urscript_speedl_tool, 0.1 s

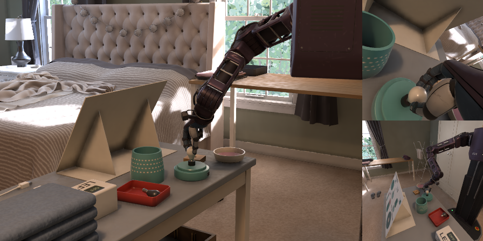R 30 427 1469, 0 100 -1, -41 1 91, 25, tips 12 20 104, 20 58 105, 5 57 104, -8 36 47, -18 35 42. Base. Camera 516, 0 22 98, 100 1 0

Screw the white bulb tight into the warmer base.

speedl(in_tool([0.003, 0.006, 0.002, -0.01, 0.01, 1.96]), a=5)
rq_move(222)
set_thumb([0.001, -0.027, 0.006])
set_index([0.000, 0.000, 0.000])
set_middle([0.000, 0.000, 0.000])
set_ring([0.000, 0.000, 0.000])
set_little([0.000, 0.000, 0.000])
set_base([0.000, 0.000, 0.00])
